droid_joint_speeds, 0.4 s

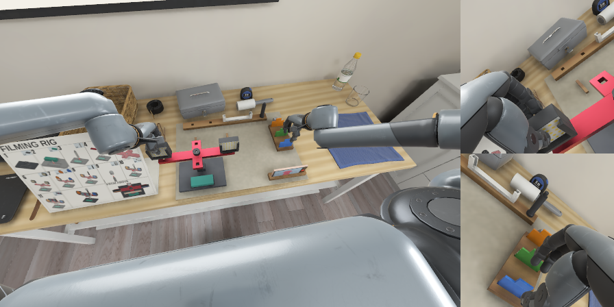R joints 55 87 -98 111 26 -28 83, 531 -352 109, -6 1 -100, 100 -1 -6, 38, tips 17 19 124, 26 74 124, 6 74 125, -13 40 66. L joints 77 83 -88 124 -128 53 -105, 485 178 218, -1 -2 -100, -100 1 1, 15, tips 16 -29 123, 25 -60 125, 6 -61 124, -13 -42 57. Torso joints 724. Base. Head -10 58. Camera 118 -12 704, 52 -9 -85, -17 -98 0

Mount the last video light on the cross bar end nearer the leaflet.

[0.00, 0.00, 0.00, 0.00, 0.00, 0.00, 0.00, 0.60, 0.000, 0.000, 0.000, 0.000, 0.000, 0.000, 0.000, 0.000, 0.000, 0.000, 0.000, 0.000, -0.02, -0.02, -0.01, -0.02, -0.03, -0.02, 0.01, 0.99, 0.003, 0.000, -0.001, 0.000, 0.000, 0.000, 0.000, 0.000, 0.000, 0.000, -0.003, -0.003, 0.000, 0.000, 0.000, 0.000, 0.00, 0.00]
